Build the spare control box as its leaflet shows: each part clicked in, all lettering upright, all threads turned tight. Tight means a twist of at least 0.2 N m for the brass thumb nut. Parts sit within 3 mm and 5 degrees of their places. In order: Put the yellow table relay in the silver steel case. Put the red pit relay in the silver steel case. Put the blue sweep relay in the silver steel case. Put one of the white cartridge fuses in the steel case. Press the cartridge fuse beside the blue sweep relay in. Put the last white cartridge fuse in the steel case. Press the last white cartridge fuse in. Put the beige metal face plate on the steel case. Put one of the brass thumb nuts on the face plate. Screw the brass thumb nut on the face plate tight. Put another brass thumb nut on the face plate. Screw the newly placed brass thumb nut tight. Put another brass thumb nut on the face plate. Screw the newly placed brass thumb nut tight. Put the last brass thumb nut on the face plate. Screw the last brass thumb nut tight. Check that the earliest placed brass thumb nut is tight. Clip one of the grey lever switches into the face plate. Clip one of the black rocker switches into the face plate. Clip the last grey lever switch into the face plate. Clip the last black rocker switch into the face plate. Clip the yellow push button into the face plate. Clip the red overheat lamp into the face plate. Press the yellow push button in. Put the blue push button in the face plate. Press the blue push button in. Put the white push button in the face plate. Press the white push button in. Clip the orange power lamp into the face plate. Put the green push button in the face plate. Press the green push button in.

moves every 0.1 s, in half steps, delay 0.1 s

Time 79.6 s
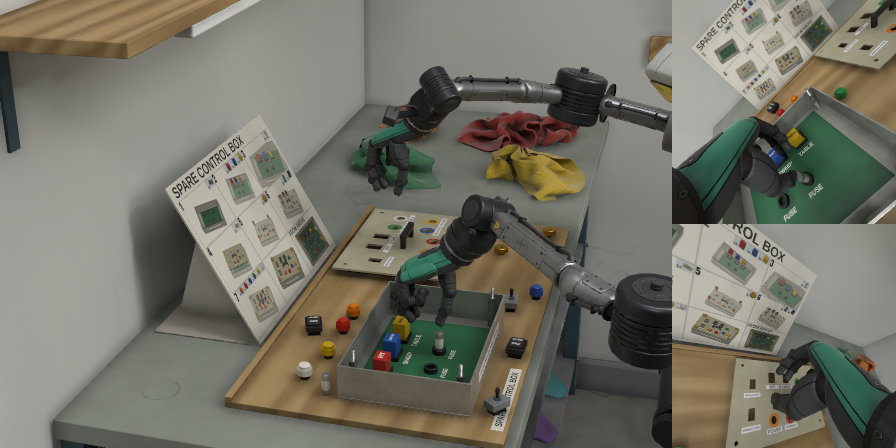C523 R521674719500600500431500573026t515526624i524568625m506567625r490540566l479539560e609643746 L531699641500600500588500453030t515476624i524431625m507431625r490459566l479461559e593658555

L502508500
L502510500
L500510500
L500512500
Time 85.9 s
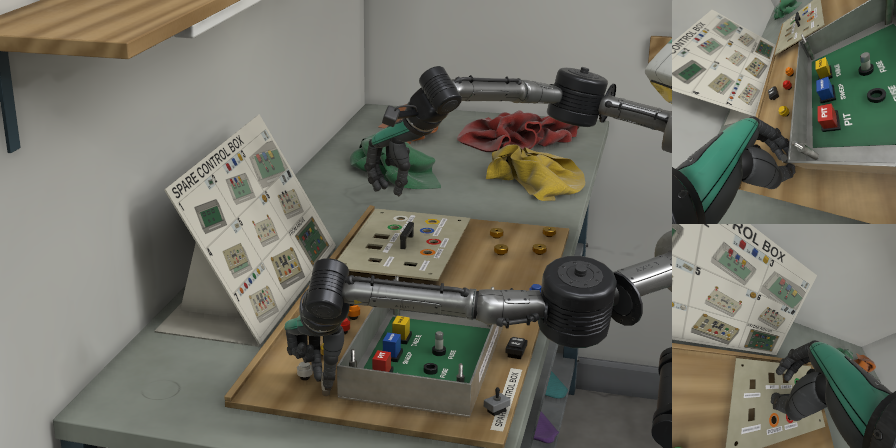C523 R521674719500600500431500573026t515526624i524568625m506567625r490540566l479539560e609643746 L491708612500600500520500402009t515465625i524441626m506440625r490460566l479461560e575663577

Lt500496498i500502499m500501499
Lt501492497i499503498m500502498r500500498l500500499
Lt501488495i498505497m500504497r500500497l501500497
Lt501487496m500505498r500500497
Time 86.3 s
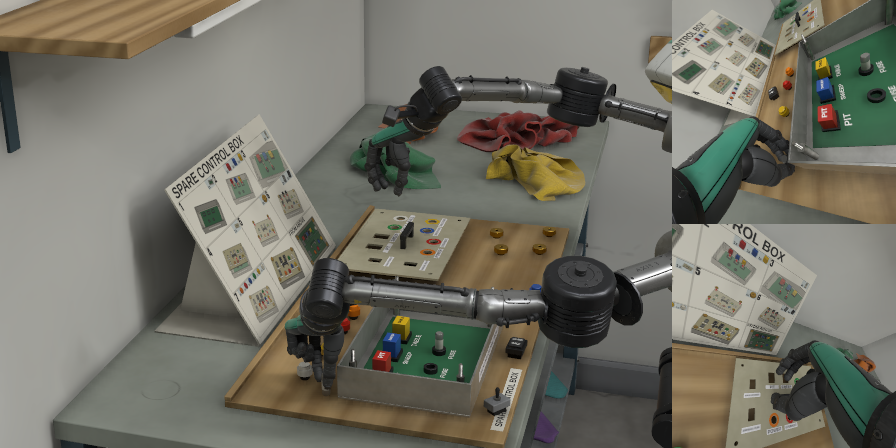C523 R521674719500600500431500573026t515526624i524568625m506567625r490540566l479539560e609643746 L491708612500600500520500402006t515463625i524443626m506441625r490460566l479461560e575663577

L502492500t501489496i499506498r500500497l501499497
L502480500m500506498r500500497l501500497
L502456502r500500497
L505428503r500500497l500500498
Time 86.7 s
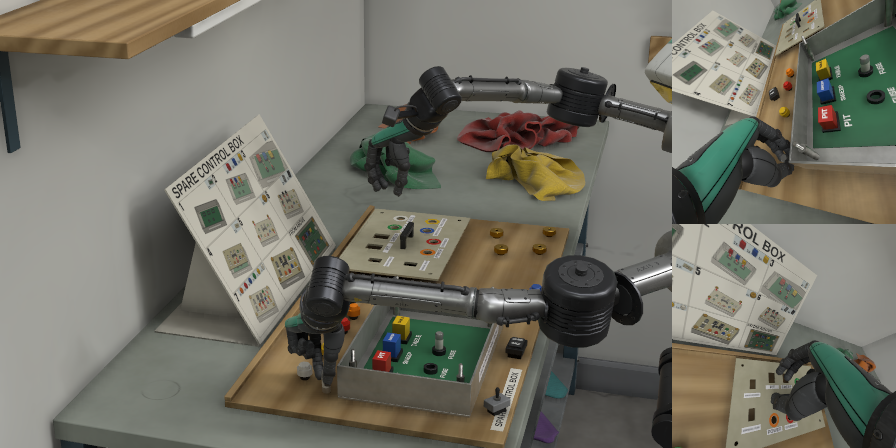C523 R521674719500600500431500573026t515526624i524568625m506567625r490540566l479539560e609643746 L491706612500600500520500402004t515461624i524443625m507441625r490460562l479460556e575662577

L520412506
L541406512r500499497l500500498
L563418520
L585440528m499506497l500499498e546488436
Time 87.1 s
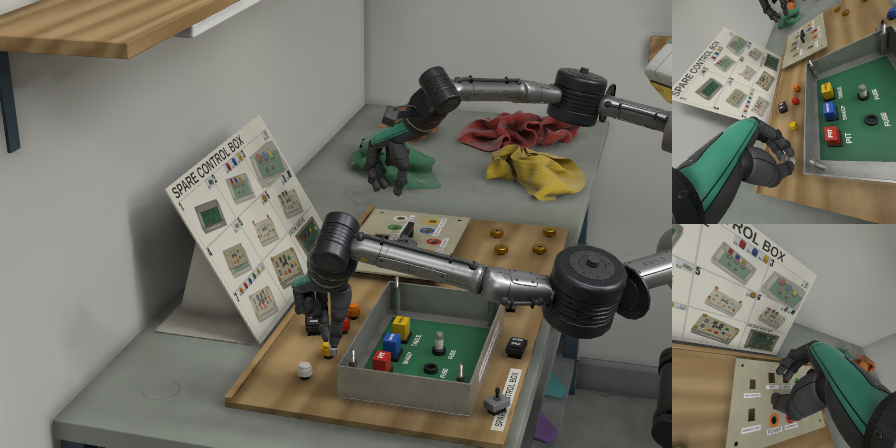C523 R521674719500600500431500573026t515526624i524568625m506567625r490540566l479539560e609643746 L496689613499600500520500402004t515462624i524443625m507442625r490460559l479461553e577657573

L600470533e556496432
L607500536r499499499e563502435
L602528533e562504443
L591554529t502489497r499499499l500499499
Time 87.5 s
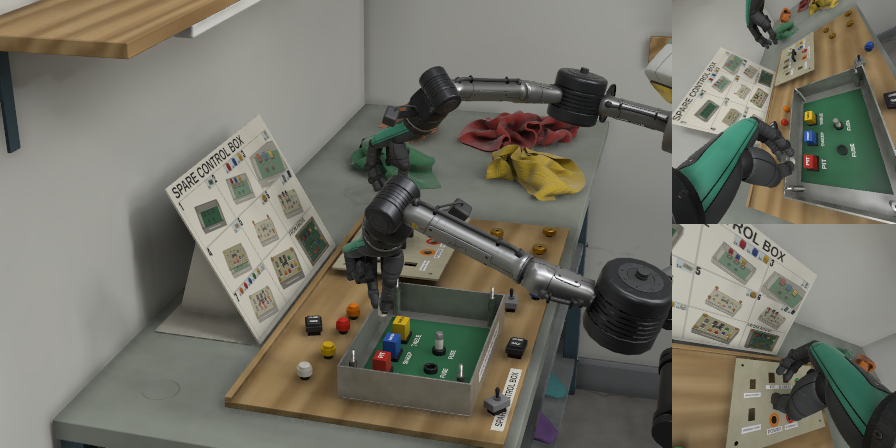C523 R521674719500600500431500573026t515526624i524568625m506567625r490540566l479539560e609643746 L516682619499600499521499402004t515462624i524444625m506442625r490459557l479460552e589656558

L570570523
L542574514
L517562505502500498500
L506542501
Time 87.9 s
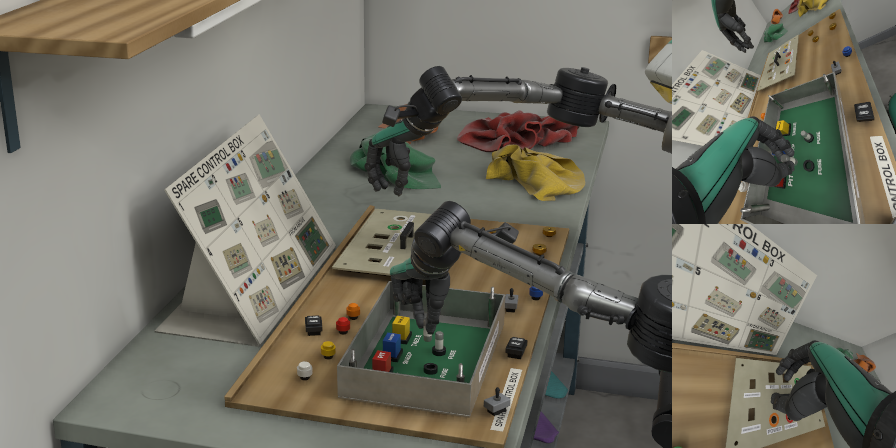C523 R521674719500600500431500573026t515526624i524568625m506567625r490540566l479539560e609643746 L531695624499600499521499402004t515462625i524443625m506442625r490458556l478459551e599658550

L502522500
hold
hold
hold
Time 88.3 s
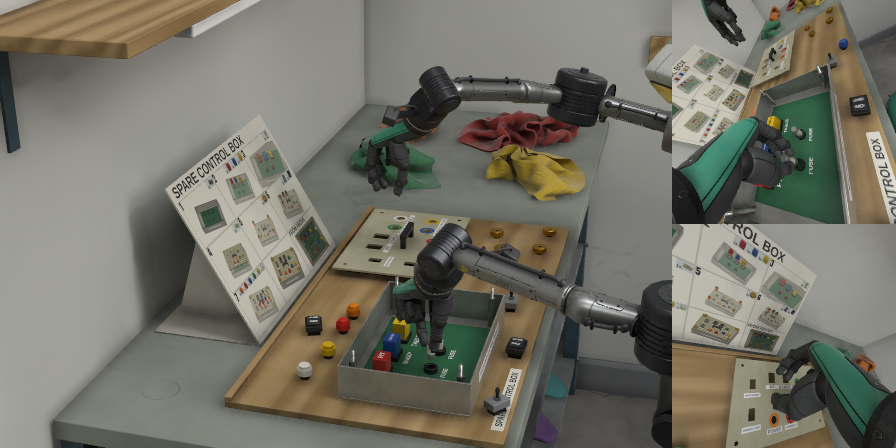C523 R521674719500600500431500573026t515526624i524568625m506567625r490540566l479539560e609643746 L531701624500600500521500402004t515462625i524443625m506442625r490458556l478459551e600658550

L500504500
L500508500
L500510500500500502500
L500508500
